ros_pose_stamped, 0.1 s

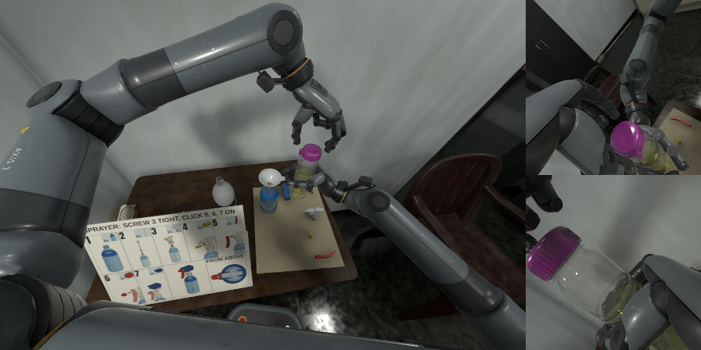R 473 -33 299, -18 98 0, 98 18 -3, 13, tips 16 17 122, 24 54 126, 6 39 120, -12 44 119. L 475 -78 419, 1 0 -100, 17 99 0, 57, tips 17 -10 124, 27 -83 125, 6 -83 125, -13 -41 67. Base. Head 6 49. Camera 128 9 681, 66 7 -75, 10 -100 0
right_pose: {position: {x: 0.4728, y: -0.0327, z: 0.2990}, orientation: {x: -0.462, y: -0.536, z: -0.446, w: 0.548}}
right_gripper: {position: 0.0128}
right_thumb: {thumb_x: 0.0163, thumb_y: 0.0167, thumb_z: 0.1218}
right_index: {index_x: 0.0240, index_y: 0.0536, index_z: 0.1257}
right_middle: {middle_x: 0.0056, middle_y: 0.0385, middle_z: 0.1202}
right_ring: {ring_x: -0.0123, ring_y: 0.0436, ring_z: 0.1192}
left_pose: {position: {x: 0.4748, y: -0.0778, z: 0.4193}, orientation: {x: 0.087, y: 0.996, z: -0.001, w: 0.006}}
left_gripper: {position: 0.0566}
left_thumb: {thumb_x: 0.0173, thumb_y: -0.0098, thumb_z: 0.1240}
left_index: {index_x: 0.0268, index_y: -0.0828, index_z: 0.1248}
left_middle: {middle_x: 0.0056, middle_y: -0.0830, middle_z: 0.1245}
left_ring: {ring_x: -0.0131, ring_y: -0.0405, ring_z: 0.0667}
base: {forward: 0.0000, left: 0.0000, turn_left: 0.000}
head: {pan: 0.100, tilt: 0.849}

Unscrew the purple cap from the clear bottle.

right_pose: {position: {x: 0.4727, y: -0.0336, z: 0.2994}, orientation: {x: -0.462, y: -0.537, z: -0.445, w: 0.547}}
right_gripper: {position: 0.0000}
right_thumb: {thumb_x: 0.0195, thumb_y: 0.0382, thumb_z: 0.1197}
right_index: {index_x: 0.0220, index_y: 0.0273, index_z: 0.1136}
right_middle: {middle_x: 0.0056, middle_y: 0.0384, middle_z: 0.1202}
right_ring: {ring_x: -0.0123, ring_y: 0.0419, ring_z: 0.1184}
left_pose: {position: {x: 0.4730, y: -0.0791, z: 0.4181}, orientation: {x: 0.313, y: 0.950, z: -0.003, w: 0.001}}
left_thumb: {thumb_x: 0.0172, thumb_y: -0.0099, thumb_z: 0.1240}
left_index: {index_x: 0.0271, index_y: -0.0832, index_z: 0.1248}
left_middle: {middle_x: 0.0056, middle_y: -0.0826, middle_z: 0.1245}
left_ring: {ring_x: -0.0132, ring_y: -0.0405, ring_z: 0.0662}
head: {pan: 0.101, tilt: 0.848}
